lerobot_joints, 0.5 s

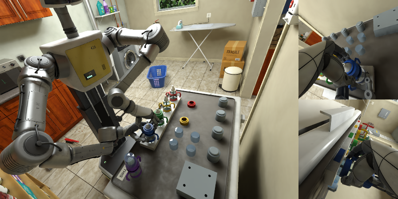R joints 60 48 -121 107 -69 -54 60, 513 -72 52, 94 16 -29, -17 99 0, 50, tips 13 18 134, 25 84 135, 7 85 135, -10 85 131. L joints 95 13 -105 111 67 -92 161, 519 -73 123, 0 -1 -100, -78 -63 1, 45, tips 14 -20 134, 25 -81 135, 6 -82 135, -12 -75 132. Torso joints 825. Base. Camera 860 -409 658, -53 60 -60, 81 56 -16
{"right_j1.pos": 60.1, "right_j2.pos": 48.1, "right_j3.pos": -120.8, "right_j4.pos": 106.9, "right_j5.pos": -69.4, "right_j6.pos": -53.7, "right_j7.pos": 60.5, "right_grip.pos": 48, "right_thumb_x.pos": 13.3, "right_thumb_y.pos": 18.4, "right_thumb_z.pos": 133.8, "right_index_x.pos": 25.3, "right_index_y.pos": 84.5, "right_index_z.pos": 135.1, "right_middle_x.pos": 7.0, "right_middle_y.pos": 85.0, "right_middle_z.pos": 135.2, "right_ring_x.pos": -10.4, "right_ring_y.pos": 85.0, "right_ring_z.pos": 131.2, "left_j1.pos": 95.4, "left_j2.pos": 13.4, "left_j3.pos": -105.5, "left_j4.pos": 111.3, "left_j5.pos": 67.2, "left_j6.pos": -92.2, "left_j7.pos": 161.0, "left_grip.pos": 44, "left_thumb_x.pos": 13.6, "left_thumb_y.pos": -20.4, "left_thumb_z.pos": 134.0, "left_index_x.pos": 25.0, "left_index_y.pos": -81.4, "left_index_z.pos": 135.5, "left_middle_x.pos": 6.4, "left_middle_y.pos": -82.4, "left_middle_z.pos": 135.3, "left_ring_x.pos": -11.6, "left_ring_y.pos": -74.8, "left_ring_z.pos": 131.7, "t1.pos": 825.1, "forward.pos": 0.0, "left.pos": 0.0, "turn_left.pos": 0.0}

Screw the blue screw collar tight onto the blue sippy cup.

{"right_j1.pos": 60.2, "right_j2.pos": 48.2, "right_j3.pos": -120.8, "right_j4.pos": 107.0, "right_j5.pos": -69.3, "right_j6.pos": -53.6, "right_j7.pos": 60.5, "right_grip.pos": 34, "right_thumb_x.pos": 14.3, "right_thumb_y.pos": 57.5, "right_thumb_z.pos": 121.8, "right_index_x.pos": 23.6, "right_index_y.pos": 62.1, "right_index_z.pos": 130.2, "right_middle_x.pos": 6.6, "right_middle_y.pos": 70.5, "right_middle_z.pos": 131.8, "right_ring_x.pos": -10.3, "right_ring_y.pos": 78.0, "right_ring_z.pos": 130.3, "left_j1.pos": 96.5, "left_j2.pos": 16.4, "left_j3.pos": -110.0, "left_j4.pos": 116.2, "left_j5.pos": 56.0, "left_j6.pos": -85.4, "left_j7.pos": 151.2, "left_grip.pos": 29, "left_thumb_x.pos": 18.6, "left_thumb_y.pos": -60.4, "left_thumb_z.pos": 121.0, "left_index_x.pos": 22.5, "left_index_y.pos": -57.1, "left_index_z.pos": 129.2, "left_middle_x.pos": 6.4, "left_middle_y.pos": -67.6, "left_middle_z.pos": 131.3, "left_ring_x.pos": -11.6, "left_ring_y.pos": -74.7, "left_ring_z.pos": 131.7, "t1.pos": 824.5, "forward.pos": 0.0, "left.pos": 0.0, "turn_left.pos": 0.0}
